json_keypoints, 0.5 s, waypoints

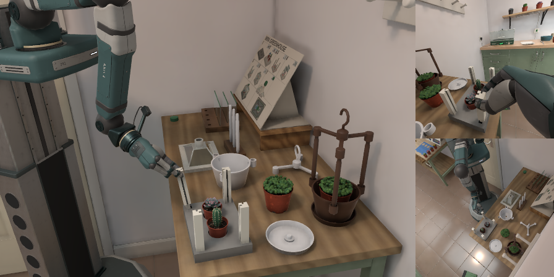R 511 -63 149, 65 38 -66, 56 -83 7, 8, tips 15 30 124, 16 61 125, 7 45 64. Base. Camera 940 -798 652, -37 82 -43, 92 39 -5
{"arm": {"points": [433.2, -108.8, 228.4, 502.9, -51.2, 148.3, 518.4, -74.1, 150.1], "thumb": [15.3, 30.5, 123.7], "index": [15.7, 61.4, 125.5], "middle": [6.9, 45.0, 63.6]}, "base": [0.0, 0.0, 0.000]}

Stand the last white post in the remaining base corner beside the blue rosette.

{"arm": {"points": [439.5, -104.7, 211.4, 514.4, -48.0, 136.0, 525.5, -64.6, 137.2], "thumb": [16.4, 36.4, 122.8], "index": [16.5, 55.8, 124.0], "middle": [6.8, 45.1, 62.9]}, "base": [0.6, 0.0, 0.000]}
